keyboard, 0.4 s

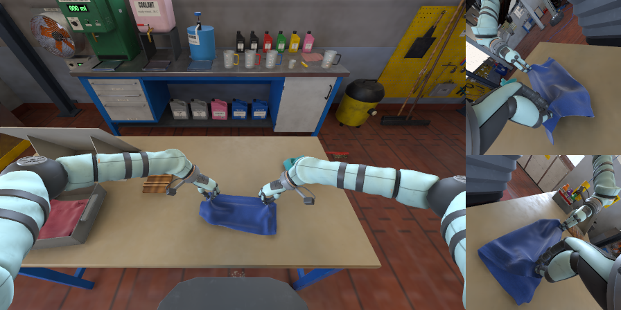R 130 590 325, 1 100 0, -100 1 5, 0, tips 13 38 103, 18 46 105, 3 44 104. L -88 589 346, 0 100 0, -100 0 5, 0, tips 15 -36 103, 18 -47 105, 7 -48 105. Base. Head 0 45. Camera 1503, 0 72 69, 100 0 0

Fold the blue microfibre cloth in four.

R> a3 f5 j1 L> a3 f9 w2 q1
